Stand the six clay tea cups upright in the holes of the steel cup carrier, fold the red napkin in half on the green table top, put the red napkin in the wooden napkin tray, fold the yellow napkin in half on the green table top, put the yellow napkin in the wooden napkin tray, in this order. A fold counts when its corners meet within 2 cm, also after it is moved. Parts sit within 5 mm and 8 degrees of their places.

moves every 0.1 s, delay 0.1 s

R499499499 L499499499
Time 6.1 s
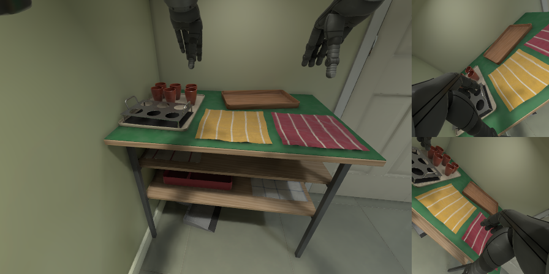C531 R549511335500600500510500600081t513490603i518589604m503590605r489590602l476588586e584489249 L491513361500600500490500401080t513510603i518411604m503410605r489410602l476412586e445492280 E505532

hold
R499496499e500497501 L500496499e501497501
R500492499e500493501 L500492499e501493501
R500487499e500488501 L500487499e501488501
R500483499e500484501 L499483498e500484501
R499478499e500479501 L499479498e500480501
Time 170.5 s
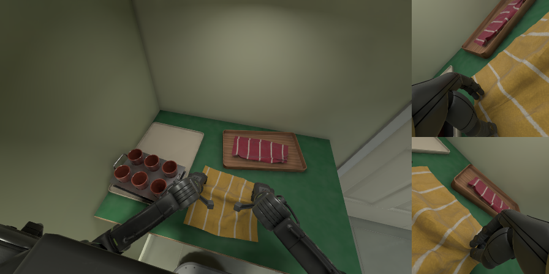C549 R541653310501600501526499597000t512526603i520536603m505535604r491536547l482535543e581617227 L493661323500600501470502405050t512492605i520429605m505429605r492466555l482467550e423619257 E514550

L500504499
hold
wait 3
L499500499
L499501499
L499502499
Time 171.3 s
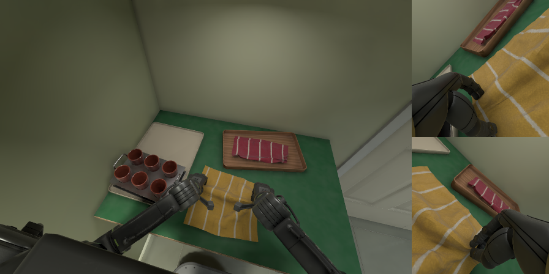C549 R541653310501600501526499597000t512526603i520536603m505535604r491536547l482535543e581617227 L493663323500600501470502405050t512492605i520429605m505429605r492466555l482467550e423619256 E514550

L500503499
L500504499
hold
hold
L499503499501500500500t501500500
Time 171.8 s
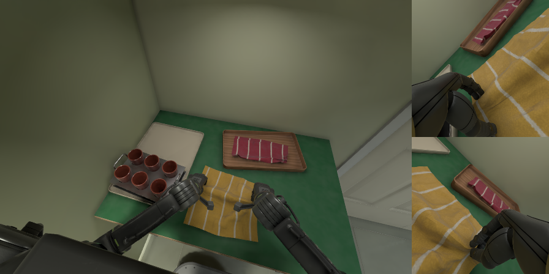C549 R541653310501600501526499597000t512526603i520536603m505535604r491536547l482535543e581617227 L493663323500600501470501405050t512492605i520429605m505429605r492466555l482467550e424619257 E514550

hold
hold
Lt502500500
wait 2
L500502499t501494500i500505500m500505500
hold
Li500505500m500505500
Li500505500m500505500
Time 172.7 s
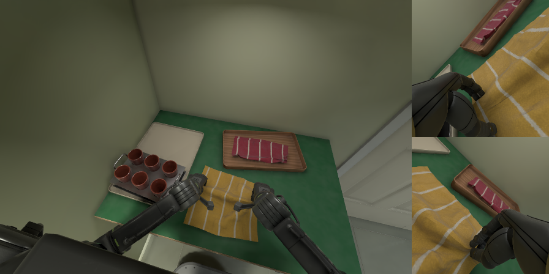C549 R541653310501600501526499597000t512526603i520536603m505535604r491536547l482535543e581617227 L493663323500600501470502405045t512492604i520434605m505434605r492466555l482467550e424619257 E514550

Li500505500m500505500
Lt501499500i500505500m500505500
Li500505500m500505500
Li500505500m500505500
Li500505500m500505500
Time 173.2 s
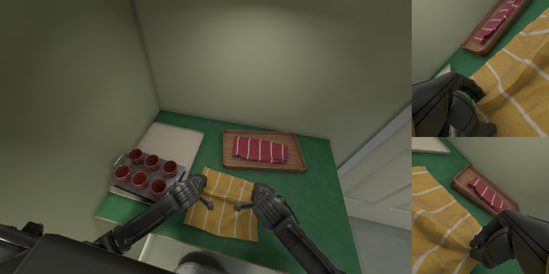C549 R541653310501600501526499597000t512526603i520536603m505535604r491536547l482535543e581617227 L493663323500600502470502405039t512492604i520441605m505440605r492466555l482467550e424619256 E514550

Li500505500m500505500
Li500505500m500505500
L499503498i500505500m500501500
Li500505500
Li500505500
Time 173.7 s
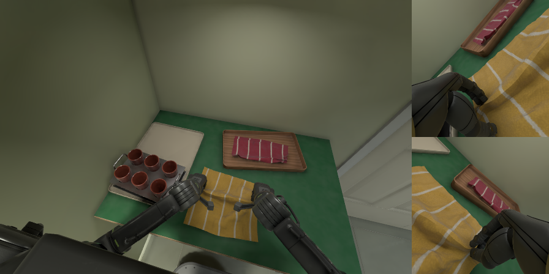C549 R541653310501600501526499597000t512526603i520536603m505535604r491536547l482535543e581617227 L493663323501600502470502405035t512492604i520448605m506441606r492466555l482467550e423619256 E514550

Li500505500
Li500505500
Li500506500
Lt500496500i500503499
Lt500490500i499504498m500504499r500500499
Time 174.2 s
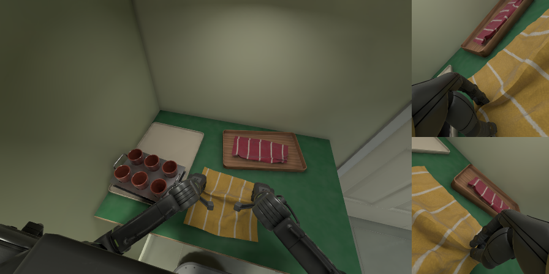C549 R541653310501600501526499597000t512526603i520536603m505535604r491536547l482535543e581617227 L493663323501600503470503405030t513491604i520453606m506442606r492466555l482467550e423619256 E514550

Lt501486499i498507497m499506498r500500497l500500498
Lt501486499m499506498
L500502500t501487499i499505499m500504499l501500498
L500502501m500503499r500500498l501499498
Lt501488498i500503500m500503500r500500498
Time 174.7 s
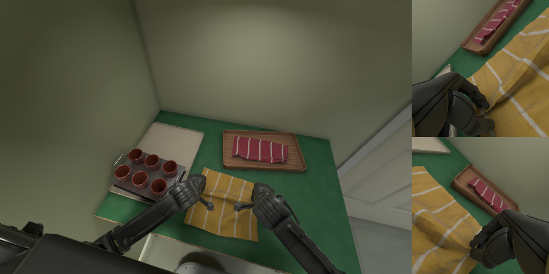C549 R541653310501600501526499597000t512526603i520536603m505535604r491536547l482535543e581617227 L493663323500600502470502405018t512485604i519460604m505448604r492466553l482467548e423619257 E514550

L500503501t501488498i500503500m500503500r500500498l500500498
Lt501489498i500503499m500503500r500500498l500500498
Lt501489499i499503499m500503500r500500498
Li499503499m500503500r500500498l500500498
Lt502489498m500503500r500499498
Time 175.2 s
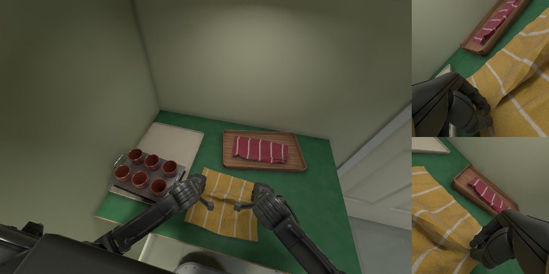C549 R541653310501600501526499597000t512526603i520536603m505535604r491536547l482535543e581617227 L493663323500600502470502405009t512480604i518464603m505453604r492466549l482466545e424619257 E514550

Lt502488498i500503499m500503500l500499498
hold
Lm500502500r500499499
Lt501491498m500503499
Lt501491498
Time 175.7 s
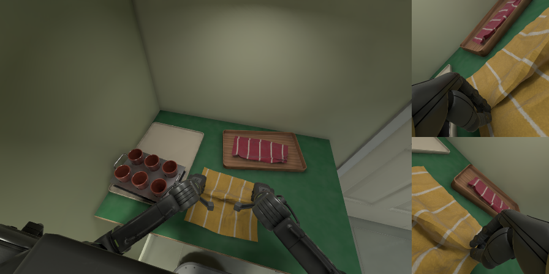C549 R541653310501600501526499597000t512526603i520536603m505535604r491536547l482535543e581617227 L493663323500600502470502405001t512475604i519466602m505457603r492465547l482465543e424619256 E514550

Lt501490498r499499500
Li499500500
Lm500501500
hold
hold
Li500502499
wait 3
L500496500t502486496i498503499m500503499
L499492501t502484494i498504498m500504498
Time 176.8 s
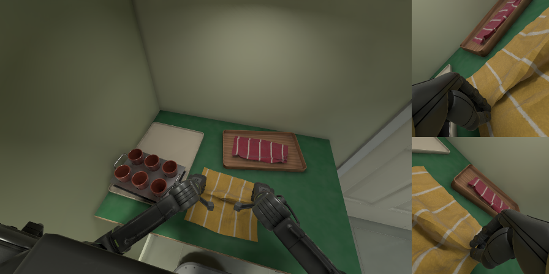C549 R541653310501600501526499597000t512526603i520536603m505535604r491536547l482535543e581617227 L493663323501600502470502405000t512473604i519466603m505459603r491464547l482465543e424619256 E514550

L500483500t502486495
L499476499
L500476498m499503499
L500483499
hold
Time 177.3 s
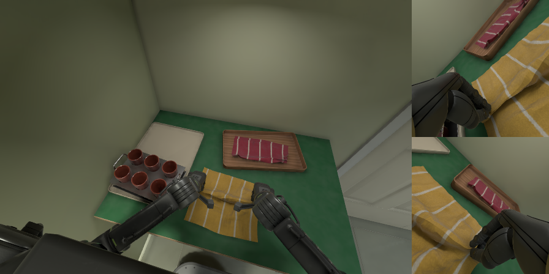C549 R541653310501600501526499597000t512526603i520536603m505535604r491536547l482535543e581617227 L493656323501600502470502405000t512468603i519465603m505461602r491464547l482465543e423619257 E514550

Li498501499
Lr500499499
Lt502498500i500497501m501498501r500499498l500499499
L500498499t501502501i501496502m501497502r500500499l500499500
L500497498r500501502l500501502
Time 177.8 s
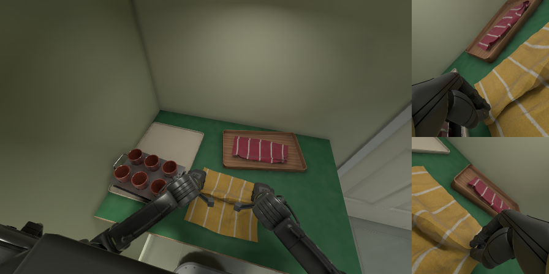C549 R541653310501600501526499597000t512526603i520536603m505535604r491536547l482535543e581617227 L493655323500600502470502405000t512469603i519463604m505461603r491463546l482464542e423619257 E514550

L500495498i501497501r500501503
L500494498t502495498i500501499m500501499r500501503l501502503
Lt502488496i499504498m499504498
L500496499t502487495i498504498m499505497r500500499l501500500
Lt501497499i500499500m500501500l500499498
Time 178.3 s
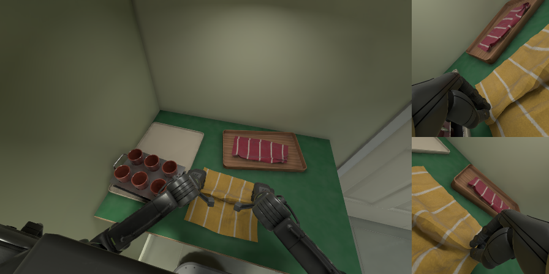C549 R541653310501600501526499597000t512526603i520536603m505535604r491536547l482535543e581617227 L493653322501600502470502405000t512469603i519463604m505460603r491465550l482466545e423619257 E514550

Lt501502500i501497501m501498501
Ll500499500
Lt501501500r500500501l500500501
Lt500507501i501496501m500495501r500500502l501501502
Lt500515501i500496501
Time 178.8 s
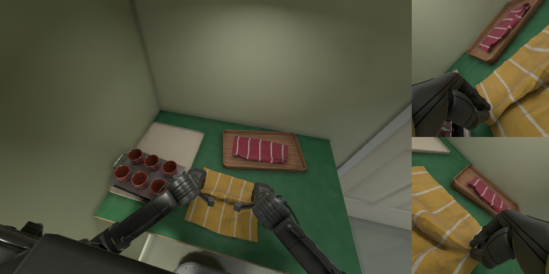C549 R541653310501600501526499597000t512526603i520536603m505535604r491536547l482535543e581617227 L493653322500600502470502405000t511472603i519463604m506458604r491465549l482466544e423619257 E514550

Lt499516502m499496501
Lt498515501
Lt498510500i500496501
Lt499508500m499500500
Lt499506500m499500500
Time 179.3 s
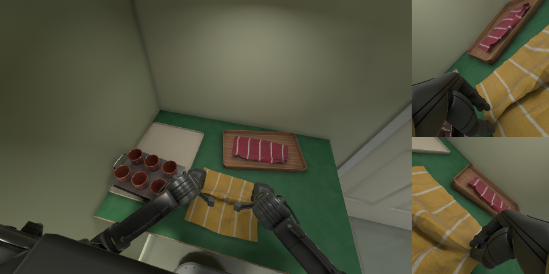C549 R541653310501600501526499597000t512526603i520536603m505535604r491536547l482535543e581617227 L493653322500600502470502405020t509491605i518462604m504454605r491465550l482466545e423619257 E514550

Lt499505500i500496501
Lt499504500
Lt499504500
Lt500504500
Lt500504500
Lt500504499
Lt499504499
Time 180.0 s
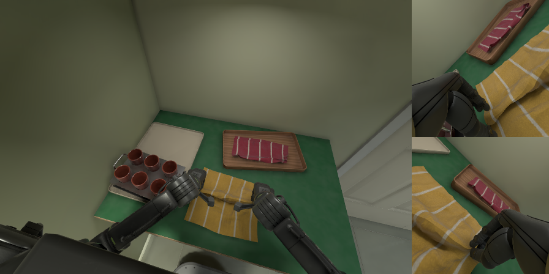C549 R541653310501600501526499597000t512526603i520536603m505535604r491536547l482535543e581617227 L493653322500600502470502405029t508500605i517462604m504454605r491465550l482466545e423619257 E514550

hold
Li500493502
L500503502
L501507505499499500500i500493502
L501515507i501493502
L501522506499498500500i501493502
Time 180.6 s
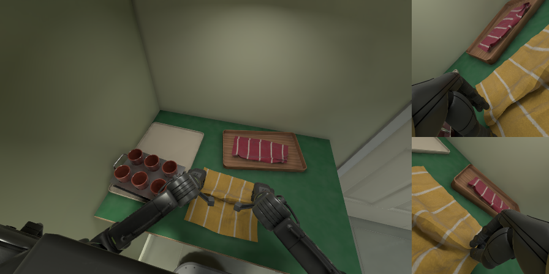C549 R541653310501600501526499597000t512526603i520536603m505535604r491536547l482535543e581617227 L493654324500600502471502404034t508504604i517459605m504454605r491465550l482466545e424619258 E514550

L501525504i501493502
L500522501i501493501
L500516500i500493501
Li500495501
Li500494501
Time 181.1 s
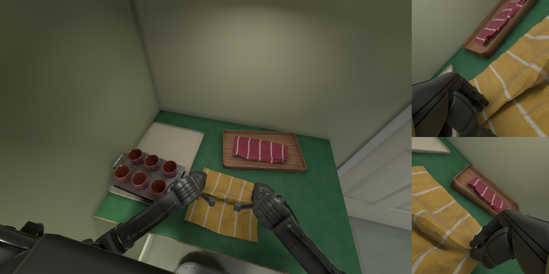C549 R541653310501600501526499597000t512526603i520536603m505535604r491536547l482535543e581617227 L493663325500600501472501404038t507504604i518452607m504454605r491465550l482466545e425620257 E514550

Li501495501
hold
hold
Lt502489500i500496500
Lt504476500
Lt504473502
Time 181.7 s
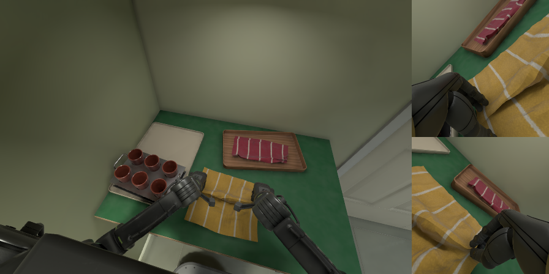C549 R541653310501600501526499597000t512526603i520536603m505535604r491536547l482535543e581617227 L493663325501600501472501404033t508498604i518452607m504454605r491465550l482466545e426620257 E514550

Lt504471497i501494501
Lt504473495
Lt506467490
Lt505475491
Lt502487495
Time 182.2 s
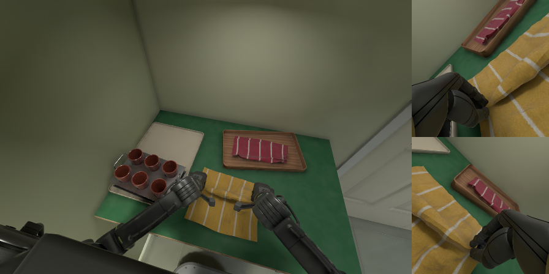C549 R541653310501600501526499597000t512526603i520536603m505535604r491536547l482535543e581617227 L493663325501600501472501404000t514461601i518450607m504454605r491465550l482466545e426620257 E514550

Lt501491497
Lt501493497
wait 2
Lt498511504i502513497m502505500r500501505l500501505
Li501514497
Li500510497m501506499
Lm500506499
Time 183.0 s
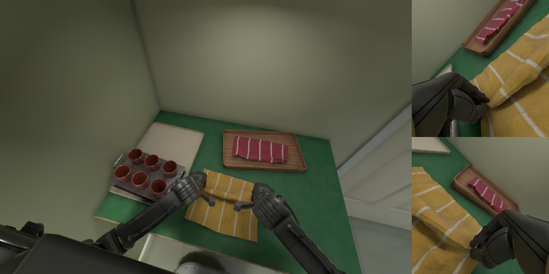C549 R541653310501600501526499597000t512526603i520536603m505535604r491536547l482535543e581617227 L493663325501600501472501404000t514467604i521455606m505456606r492466554l482467550e426620257 E514550

Lt499496499i498505499m500503499
L499500497t500489496i498508497m499505497r500500498l500500498
L499497497t501482493i497511496m499508495l501500498
L499492498t501481493r500500498
L500484499r500500498l501499498
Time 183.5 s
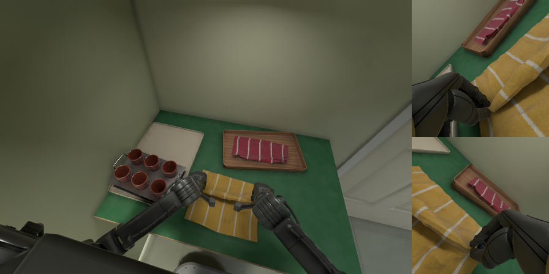C549 R541653310501600501526499597000t512526603i520536603m505535604r491536547l482535543e581617227 L493663325500600501472501404000t513468604i521458606m505459605r492466553l482467549e425620257 E514550

L500479500t501481492i496511495r500500498l501500498
L500478499m499508495r500500498
L500482499r500500498l500500498
L500488499r500500498l500500498
Lr500500498
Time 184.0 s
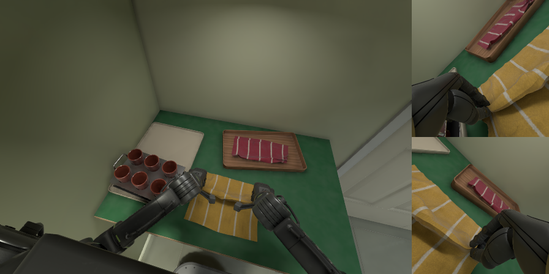C549 R541653310501600501526499597000t512526603i520536603m505535604r491536547l482535543e581617227 L493655325500600501472501404000t513468604i519457606m507459605r492466551l483467546e425620258 E514550

Lr500500498l500500498
Lr500499498
Ll500499499
hold
R500498499 L500498500r500499499
R500493501502500499500 L500493501502500499500l500499499
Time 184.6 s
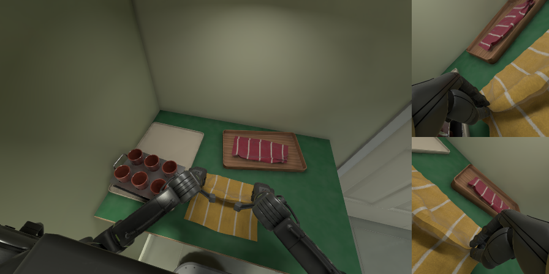C549 R541653310501600501526499597000t512526603i520536603m505535604r491536547l482535543e581617227 L493654325500600501472501404000t513468604i519457606m507459605r492465548l482466544e425620258 E514550

R501486504505500499500 L501485503505499499500
R502475509509499498500 L501472505509499498500
R504464514513499497500 L502460509513498497500l500499500e498499503
R506454522517499496500 L504451515517498495500m498508496e499499506
R508450529520499495500 L506447522520498494500e503499510
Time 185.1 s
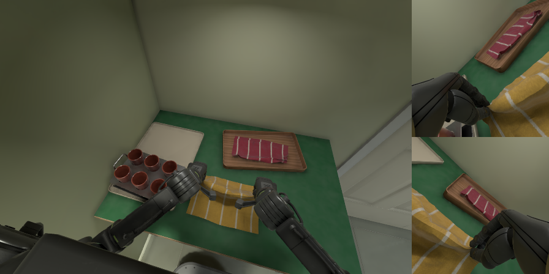C549 R542643315504599513525486596000t512526603i520536603m505535604r491536547l482535543e582616228 L494643328504599513474514405000t513468604i519457606m507459605r492464547l482465543e425619259 E514550

R510452537522500495500 L509449532522498494500e507499514
R512458541522500495500 L511456537522499494500e510499517
R510474533520500495500 L509473531519499495500
R506491518515500496500 L506490517515500496500
R499507495 L499507495508500498500
